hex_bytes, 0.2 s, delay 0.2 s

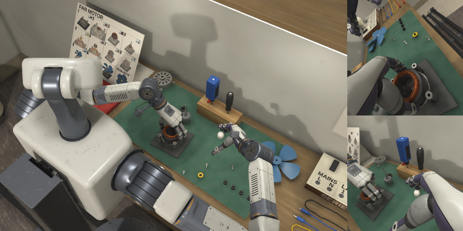R 137 1102 717, -67 71 21, 30 0 96, 96, tips 15 -12 123, 21 106 124, 4 106 125, -13 107 122, -28 104 102. L -40 1212 830, 0 100 2, -84 -1 54, 77, tips 16 -3 124, 24 -94 125, 6 -95 125, -10 -43 56, -22 -42 51. Base. Camera 2085, -2 80 60, 100 2 0

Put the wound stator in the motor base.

8008008008008008000008008008008008008008008008008008008008008008007FA8008198008008005B4800800800800800800800800800800800800800800800800800800
